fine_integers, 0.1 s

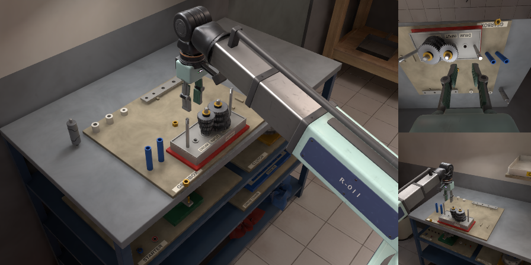R 713 -78 186, 1 0 -100, -2 100 0, 32. Base. Camera 125 540 826, 50 -56 -66, -73 -68 1
71296,-7765,18616,-315,31358,61,3203,0,0,0

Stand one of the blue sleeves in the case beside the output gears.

73274,-1362,18216,-305,31381,102,3202,-24,-2,0
